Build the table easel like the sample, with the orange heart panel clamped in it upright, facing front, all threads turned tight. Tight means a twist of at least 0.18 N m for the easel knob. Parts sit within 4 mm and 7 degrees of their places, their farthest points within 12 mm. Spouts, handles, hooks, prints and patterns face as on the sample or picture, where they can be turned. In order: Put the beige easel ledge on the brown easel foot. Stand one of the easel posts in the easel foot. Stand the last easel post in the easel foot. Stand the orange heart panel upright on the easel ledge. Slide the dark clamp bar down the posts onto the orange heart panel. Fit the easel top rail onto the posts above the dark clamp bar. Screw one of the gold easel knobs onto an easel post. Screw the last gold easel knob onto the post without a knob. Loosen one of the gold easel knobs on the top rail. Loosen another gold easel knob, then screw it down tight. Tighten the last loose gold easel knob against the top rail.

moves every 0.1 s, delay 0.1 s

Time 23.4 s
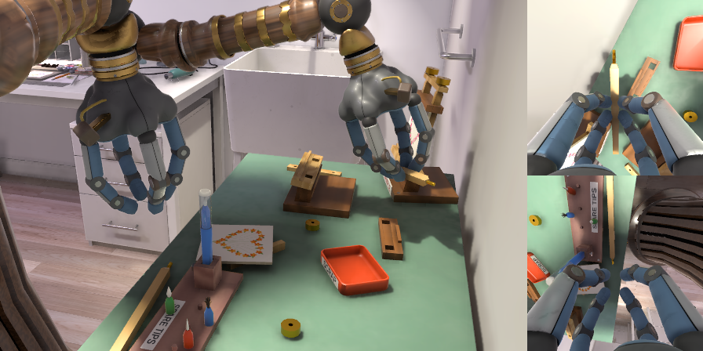C523 R459584426510599506442501582032t500474679i526500679m500525679r474500679e440507319 L559585467541590490455510412019t500519678i520500678m500481678r480500678e431539502

R508535492497500506500e504504507 L486486519490488490500
R504531496498500502500e500505507 L486485519489489490500
R500522499 L485485519489489489500
R499513500 L485486520489489489500
R499506500 L486486519489490490500
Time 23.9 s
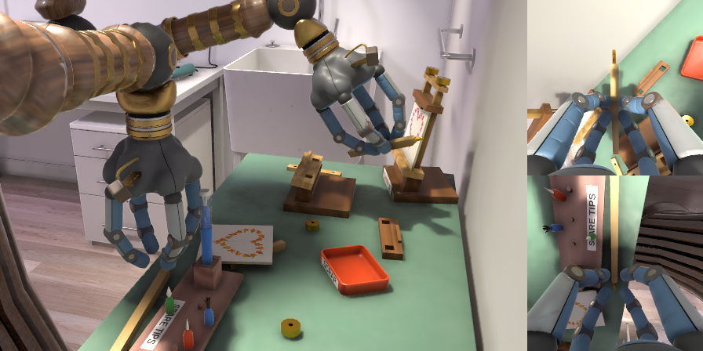C523 R463602421500600500442500581032t500474679i526500679m500526679r474500679e442509322 L552577476561578484476499403019t500519678i520500678m500481678r480500678e408541503

L486486518488490490500
L486486518488490490500i489503494m499511494
L486487519487491490500
L486486519487492490500e469496492
L486486519487492490500e470495492
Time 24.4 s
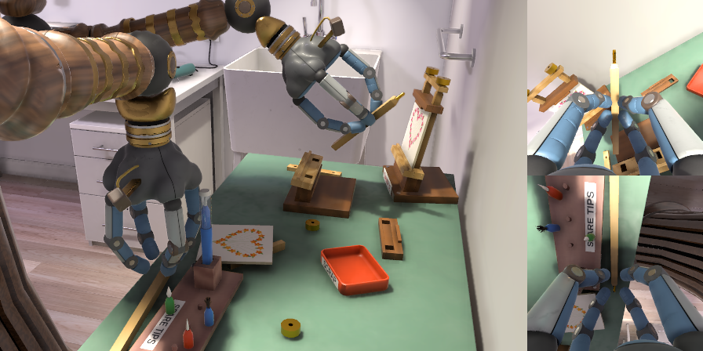C523 R463604421501600500442500581032t500474679i526500679m500526679r474500679e441509322 L545568486577561481492479402019t500519678i520500678m500481678r480500678e388540502

L487486518486493490500
L487486518485494490500
R499500501 L487487519485494490500
L486487519485494490500
L486487519485495491500
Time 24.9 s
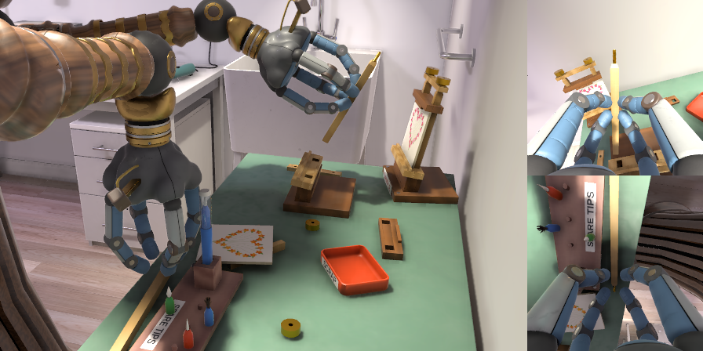C523 R462604421501600500442500581032t500474679i526500679m500526679r474500679e441510322 L539560496589540478499454411019t500519678i520500678m500481678r480500678e373537499

L487487518485496491500
L488491516487497492500
L489499514489497493500
L491510509493498495500
L493518505497500497500
